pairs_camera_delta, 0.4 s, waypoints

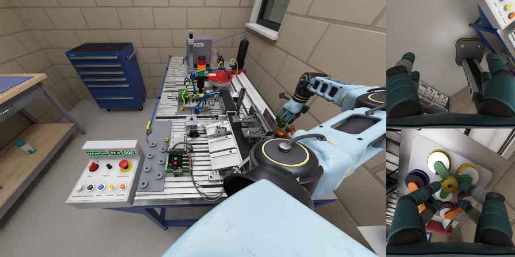R 478 -38 677, 0 69 72, 90 -32 31, 29, tips 19 -23 131, 19 23 131, -19 23 131, -19 -23 131. L -445 234 144, 0 70 72, 70 -51 50, 112, tips 19 66 131, 19 -66 131, -19 -66 131, -19 66 131. Base. Head -46 46. Camera 571, 0 -70 -72

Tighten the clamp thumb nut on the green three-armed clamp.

R: position x=+8 y=-5 z=+5 rotation rx=-0.3 ry=-23.5 rz=-24.7 grip=-11 thumb thumb_x=+0 thumb_y=+6 thumb_z=+0 index index_x=+0 index_y=-7 index_z=+0 middle middle_x=+0 middle_y=-7 middle_z=+0 ring ring_x=+0 ring_y=+5 ring_z=+0 | L: position x=+0 y=+0 z=+0
